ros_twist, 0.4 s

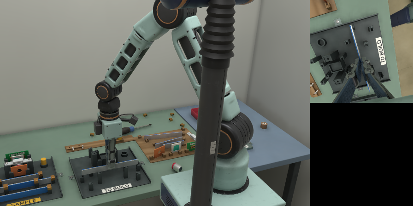R 355 240 59, -1 0 -100, -100 1 1, 3. Base. Camera -694 529 803, 83 -36 -43, -38 -92 3

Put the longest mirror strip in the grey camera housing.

twist: {linear: {x: 0.000, y: 0.000, z: -0.025}, angular: {x: 0.00, y: 0.00, z: 0.00}}
gripper: {position: 0.000}
cmd_vel: {linear: {x: 0.000, y: 0.000}, angular: {z: 0.000}}
